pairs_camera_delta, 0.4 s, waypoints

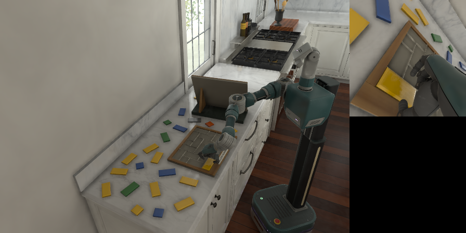R 198 257 1528, 13 75 65, -86 -23 45, 34, tips 15 14 110, 15 80 110, 6 44 67, -10 41 59, -22 40 53. Base. Camera 1110, -6 -83 -55

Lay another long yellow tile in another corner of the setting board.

position x=+4 y=-138 z=-72 rotation rx=-1.1 ry=+17.8 rz=+12.4 grip=+1 thumb thumb_x=+0 thumb_y=+0 thumb_z=+1 index index_x=+0 index_y=+0 index_z=+0 middle middle_x=+0 middle_y=+0 middle_z=+6 ring ring_x=+0 ring_y=-1 ring_z=+6 little little_x=+0 little_y=-1 little_z=+5 | base forward=+0 left=+0 turn_left=+0.0
